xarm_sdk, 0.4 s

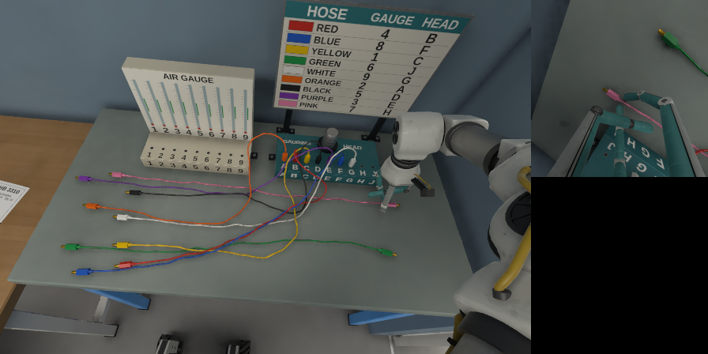R 613 -558 32, 0 -25 -97, 1 97 -25, 44, tips 0 53 154, 13 8 200, -13 8 200. Base. Camera 236 -191 692, 54 -1 -84, 7 -100 6
arm.set_servo_cartesian([612.9, -557.8, 32.4, -165.4, -0.1, 179.5])
arm.set_gripper_position(212)
arm.move_thumb(0.0, 53.5, 154.0)
arm.move_index(13.5, 8.1, 199.6)
arm.move_middle(-13.1, 7.9, 199.8)
base.move(0.0, 0.0, 0.0)

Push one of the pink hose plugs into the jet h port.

arm.set_servo_cartesian([617.7, -567.0, 12.2, -165.3, 0.2, 179.4])
arm.set_gripper_position(213)
arm.move_thumb(0.0, 53.6, 153.9)
arm.move_index(13.9, 7.9, 199.7)
arm.move_middle(-13.0, 8.0, 199.6)
base.move(0.0, -0.1, 0.0)
